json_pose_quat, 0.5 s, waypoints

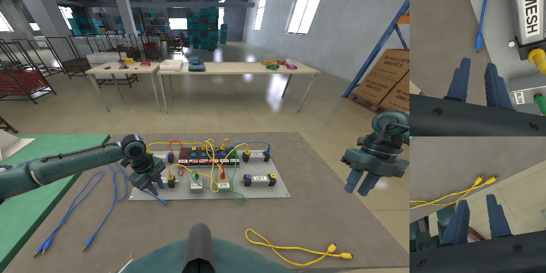R 322 -469 199, -33 11 -94, -30 -95 0, 24. L 399 168 97, -12 -17 -98, 84 -54 0, 21. Base. Head -2 39. Camera 115 -2 586, 78 -2 -63, -3 -100 0
{"right": {"position": [0.322, -0.469, 0.199], "rotation": [0.028, -0.973, 0.151, 0.173], "gripper": 0.024}, "left": {"position": [0.399, 0.168, 0.097], "rotation": [0.049, 0.874, 0.475, -0.094], "gripper": 0.021}, "base": [0.000, 0.000, 0.000], "head": [-0.029, 0.682]}

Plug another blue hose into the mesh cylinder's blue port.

{"left": {"position": [0.395, 0.170, 0.066], "rotation": [0.066, 0.860, 0.491, -0.122]}, "head": [-0.028, 0.682]}
